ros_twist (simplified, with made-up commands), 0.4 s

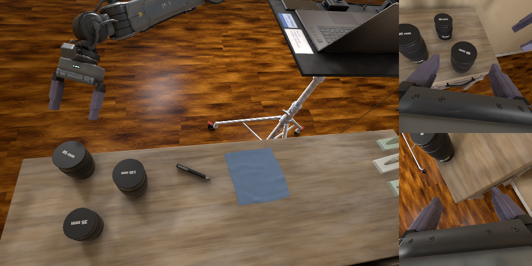R 544 -150 974, 4 57 -82, 93 -32 -17, 94. L 445 88 1035, 76 -29 -58, -36 -93 0, 94. Camera 813 312 1515, -49 16 -86, 14 98 10

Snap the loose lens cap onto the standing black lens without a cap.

finished: true
